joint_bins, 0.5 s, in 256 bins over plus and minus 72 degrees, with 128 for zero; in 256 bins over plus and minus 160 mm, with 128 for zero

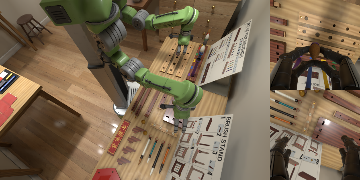R joints 39 -25 96 44 113 156 -16, 383 -446 178, 0 0 -100, 0 100 0, 126, tips 18 -74 147, 18 74 147, -18 74 147, -18 -74 147. L joints -27 -20 88 45 61 -148 -14, 445 15 149, 0 0 -100, 20 98 0, 17, tips 18 15 145, 18 -18 146, -18 -6 142, -18 4 141. Torso joints 709. Base. Camera 279 -664 866, -16 47 -87, 99 7 -15

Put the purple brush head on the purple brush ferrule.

128 128 128 128 128 128 128 255 128 128 128 128 128 128 128 128 128 128 128 128 123 172 129 87 139 115 135 4 128 128 128 128 128 128 128 128 128 128 128 128 128 128 128 128
